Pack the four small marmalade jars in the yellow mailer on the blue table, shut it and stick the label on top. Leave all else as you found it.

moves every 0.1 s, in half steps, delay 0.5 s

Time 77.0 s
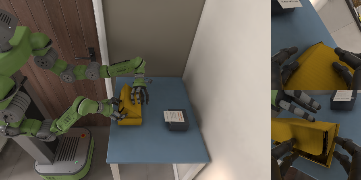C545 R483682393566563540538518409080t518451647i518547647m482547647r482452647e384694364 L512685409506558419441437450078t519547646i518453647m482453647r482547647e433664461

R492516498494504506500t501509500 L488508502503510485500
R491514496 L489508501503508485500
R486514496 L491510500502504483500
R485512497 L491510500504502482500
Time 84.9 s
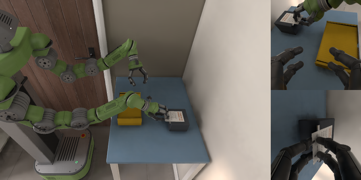C545 R550693390582557499557418499001t518491647i518508647m482508647r482492647e427682376 L511673441525569432404508474055t519536647i518465647m482464646r482536646e428665473

R448438513
R429458525
R413476537
R404486542500498500500
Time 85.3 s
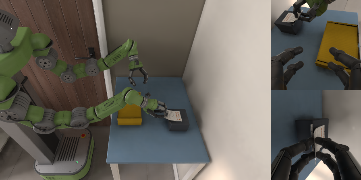C545 R547684390582557500557418499000t518492646i518505646m482506647r482493646e426680376 L511673441525569432404508474055t519536647i518465647m482464646r482536646e428665473

R402490543
R404492542
R406494541
R408496540
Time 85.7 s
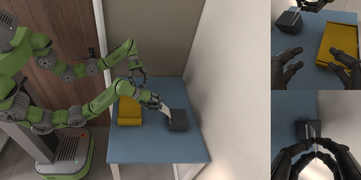C545 R535671394582557500557418499000t518491646i518505647m482506647r482493646e422679378 L511673441525569432404508474055t519536647i518465647m482464646r482536646e428665473

R414498539
R431502529
R452506520499500503500
R474504510
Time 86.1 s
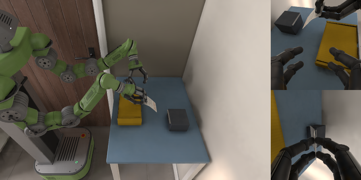C545 R517669402583556501556417500000t518491646i518505647m482506647r482493646e410686382 L511673441525569432404508474055t519536647i518465647m482464646r482536646e428665473

hold
hold
hold
R495512498 L499498489500502500500
